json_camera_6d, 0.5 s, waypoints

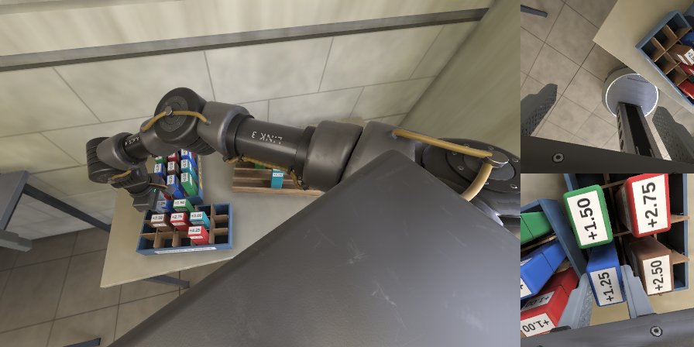R -342 109 695, 0 54 84, 7 84 -54, 31. L -488 159 351, 0 54 84, 82 -48 31, 110. Base. Head -35 57. Camera 1619, 0 -54 -84
{"right": {"position": [-0.342, 0.109, 0.695], "rotation": [0.997, -0.063, 0.035, 0.072, 0.838, -0.541], "gripper": 0.031}, "left": {"position": [-0.488, 0.159, 0.351], "rotation": [-0.569, -0.693, 0.444, 0.823, -0.479, 0.307], "gripper": 0.110}, "base": [0.000, 0.000, 0.000], "head": [-0.605, 1.001]}

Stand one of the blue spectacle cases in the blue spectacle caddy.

{"right": {"position": [-0.343, 0.111, 0.698], "rotation": [0.997, -0.063, 0.035, 0.072, 0.838, -0.541], "gripper": 0.046}, "left": {"position": [-0.487, 0.159, 0.351], "rotation": [-0.569, -0.693, 0.444, 0.822, -0.479, 0.307], "gripper": 0.110}, "base": [0.000, 0.000, 0.000], "head": [-0.605, 1.001]}
